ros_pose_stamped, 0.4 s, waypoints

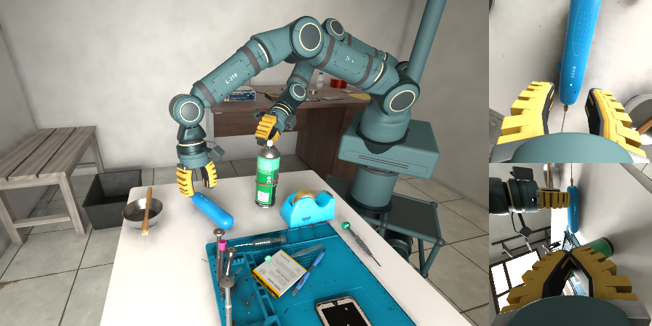R 351 496 140, 9 88 -47, -5 -47 -88, 0. L 436 685 56, -16 5 -99, 32 95 0, 40. Camera 75 1119 415, 42 -78 -46, -87 -48 3
right_pose: {position: {x: 0.3510, y: 0.4964, z: 0.1401}, orientation: {x: -0.857, y: 0.044, z: -0.025, w: 0.512}}
right_gripper: {position: 0.0000}
left_pose: {position: {x: 0.4362, y: 0.6853, z: 0.0556}, orientation: {x: -0.162, y: -0.983, z: -0.013, w: 0.083}}
left_gripper: {position: 0.0404}

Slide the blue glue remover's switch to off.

right_pose: {position: {x: 0.3528, y: 0.5404, z: 0.1171}, orientation: {x: -0.852, y: 0.045, z: -0.029, w: 0.521}}
left_pose: {position: {x: 0.4362, y: 0.6854, z: 0.0555}, orientation: {x: -0.162, y: -0.983, z: -0.013, w: 0.084}}
left_gripper: {position: 0.0389}
